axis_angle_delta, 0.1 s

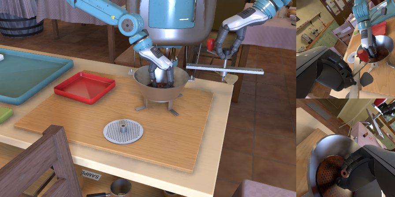R 484 -78 77, 0 0 -100, 56 83 0, 21, tips 16 28 124, 21 65 125, 4 63 125. L 565 96 228, -3 -16 -99, -28 95 -14, 12, tips 15 -33 124, 21 -58 125, 4 -60 125. Base. Camera 1299 -175 521, -85 6 -52, 6 100 2

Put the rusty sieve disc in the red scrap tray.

right position: 0.1 0.0 -0.1; rotation: -0.64 0.76 0.12 0.2; gripper: 1.4; thumb: 0.0 0.3 0.0; index: 0.0 -0.4 0.0; middle: 0.0 -0.5 0.0
left position: 0.0 0.0 0.1; rotation: 0.34 -0.79 0.51 0.2; gripper: 0.0; thumb: 0.1 -1.0 -0.3; index: -0.1 0.6 -0.2; middle: 0.0 0.5 -0.2
base: 0.0 0.0 0.0
